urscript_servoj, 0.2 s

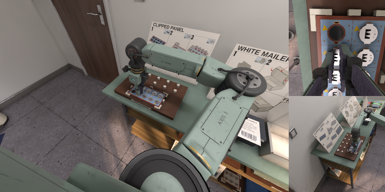R joints 31 99 -83 115 -79 93 4, 614 204 53, 1 0 -100, 99 -15 1, 8. Torso joints 593. Base. Camera 226 26 518, 60 23 -76, 35 -94 0
servoj([0.5365, 1.7330, -1.4405, 2.0078, -1.3743, 1.6153, 0.0674])
rq_move(239)
set_torso([0.593])
set_base([0.000, 0.000, 0.0000])

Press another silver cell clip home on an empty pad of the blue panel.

servoj([0.5357, 1.7368, -1.4383, 2.0049, -1.3657, 1.6188, 0.0658])
rq_move(236)
set_torso([0.592])
